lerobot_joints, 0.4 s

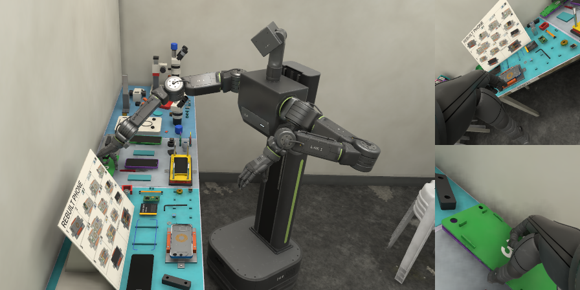R joints 85 28 -121 50 73 -30 71, 718 -277 22, 9 15 -98, 93 -38 3, 54, tips 13 -4 104, 17 29 61, 4 96 105, -10 93 101, -16 28 52. L joints 126 101 -119 138 75 -66 26, 386 322 206, 0 0 -100, -97 26 0, 81, tips 13 10 103, 18 -89 104, 3 -90 105, -11 -90 102, -24 -88 86. Torso joints 687. Base. Camera 1209 1214 1016, -52 -71 -48, -83 56 7
{"right_j1.pos": 84.6, "right_j2.pos": 28.3, "right_j3.pos": -121.1, "right_j4.pos": 50.1, "right_j5.pos": 72.6, "right_j6.pos": -30.2, "right_j7.pos": 70.6, "right_grip.pos": 67, "right_thumb_x.pos": 12.8, "right_thumb_y.pos": -3.6, "right_thumb_z.pos": 103.9, "right_index_x.pos": 17.0, "right_index_y.pos": 29.4, "right_index_z.pos": 60.5, "right_middle_x.pos": 3.6, "right_middle_y.pos": 95.9, "right_middle_z.pos": 104.8, "right_ring_x.pos": -10.3, "right_ring_y.pos": 93.2, "right_ring_z.pos": 100.6, "right_little_x.pos": -15.8, "right_little_y.pos": 28.5, "right_little_z.pos": 52.5, "left_j1.pos": 126.4, "left_j2.pos": 101.1, "left_j3.pos": -118.6, "left_j4.pos": 138.2, "left_j5.pos": 75.4, "left_j6.pos": -66.0, "left_j7.pos": 26.1, "left_grip.pos": 100, "left_thumb_x.pos": 12.6, "left_thumb_y.pos": 10.3, "left_thumb_z.pos": 103.3, "left_index_x.pos": 17.7, "left_index_y.pos": -89.1, "left_index_z.pos": 104.2, "left_middle_x.pos": 3.3, "left_middle_y.pos": -89.6, "left_middle_z.pos": 105.2, "left_ring_x.pos": -10.5, "left_ring_y.pos": -90.1, "left_ring_z.pos": 102.1, "left_little_x.pos": -23.6, "left_little_y.pos": -87.9, "left_little_z.pos": 85.7, "t1.pos": 687.0, "forward.pos": 0.0, "left.pos": 0.0, "turn_left.pos": 0.0}

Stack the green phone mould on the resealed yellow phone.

{"right_j1.pos": 90.1, "right_j2.pos": 31.7, "right_j3.pos": -120.8, "right_j4.pos": 57.6, "right_j5.pos": 71.5, "right_j6.pos": -34.5, "right_j7.pos": 72.0, "right_grip.pos": 48, "right_thumb_x.pos": 9.5, "right_thumb_y.pos": 4.5, "right_thumb_z.pos": 103.8, "right_index_x.pos": 17.0, "right_index_y.pos": 29.4, "right_index_z.pos": 60.4, "right_middle_x.pos": 4.1, "right_middle_y.pos": 87.3, "right_middle_z.pos": 106.7, "right_ring_x.pos": -9.6, "right_ring_y.pos": 85.4, "right_ring_z.pos": 102.7, "right_little_x.pos": -15.9, "right_little_y.pos": 28.5, "right_little_z.pos": 52.5, "left_j1.pos": 126.5, "left_j2.pos": 101.2, "left_j3.pos": -118.5, "left_j4.pos": 138.3, "left_j5.pos": 75.4, "left_j6.pos": -66.1, "left_j7.pos": 26.1, "left_grip.pos": 100, "left_thumb_x.pos": 12.6, "left_thumb_y.pos": 10.3, "left_thumb_z.pos": 103.3, "left_index_x.pos": 17.7, "left_index_y.pos": -89.1, "left_index_z.pos": 104.2, "left_middle_x.pos": 3.3, "left_middle_y.pos": -89.6, "left_middle_z.pos": 105.2, "left_ring_x.pos": -10.5, "left_ring_y.pos": -90.1, "left_ring_z.pos": 102.1, "left_little_x.pos": -23.6, "left_little_y.pos": -87.9, "left_little_z.pos": 85.7, "t1.pos": 687.1, "forward.pos": 0.0, "left.pos": -0.1, "turn_left.pos": 0.0}
